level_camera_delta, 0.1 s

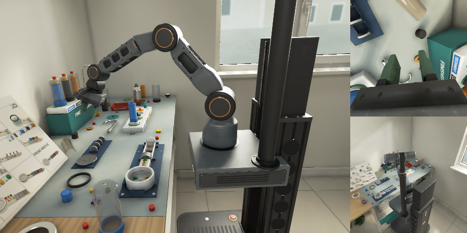R -404 296 903, -39 92 -3, -91 -38 12, 39. Base. Camera 427, -1 35 94, 100 4 0

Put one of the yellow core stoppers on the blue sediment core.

R467512484483531509500
